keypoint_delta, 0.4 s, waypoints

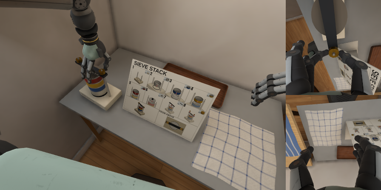R 372 296 193, 0 100 1, -88 0 47, 112, tips 0 -65 145, 23 64 147, 0 64 147, -23 64 147. L -196 432 476, 1 100 -1, 71 0 70, 24, tips 0 23 145, 23 -81 144, 0 -19 146, -23 -77 145. Base. Camera 689, 0 80 60, 100 0 0

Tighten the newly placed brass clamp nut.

R500500500504500497496499501t500500500i500500500m500500500r500500500 L502500500496500464501500535t500485495i500503501m500519493r500500500 B500500500
